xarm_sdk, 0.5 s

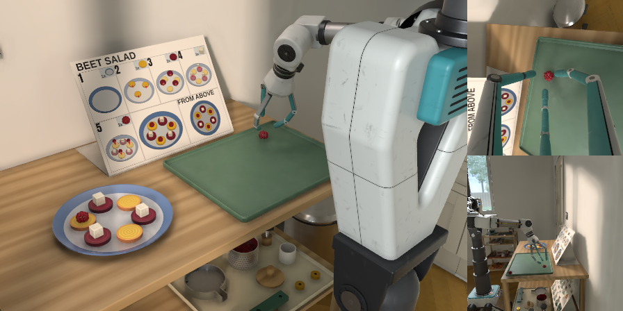R 670 -435 65, 41 -15 -90, -85 30 -44, 47, tips 0 -29 200, 26 15 200, -26 15 199. Base. Camera -251 497 686, 65 -58 -49, -65 -76 2
arm.set_servo_cartesian([670.0, -435.4, 64.5, -154.2, -0.2, -109.9])
arm.set_gripper_position(227)
arm.move_thumb(0.0, -29.5, 199.6)
arm.move_index(25.8, 15.2, 199.6)
arm.move_middle(-25.9, 14.8, 199.4)
base.move(0.0, 0.0, 0.0)

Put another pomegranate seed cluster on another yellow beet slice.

arm.set_servo_cartesian([684.2, -441.1, 30.5, -154.2, -0.2, -109.9])
arm.set_gripper_position(226)
arm.move_thumb(0.0, -29.2, 199.7)
arm.move_index(25.6, 16.0, 199.7)
arm.move_middle(-25.9, 15.0, 199.8)
base.move(-0.1, 0.0, 0.0)
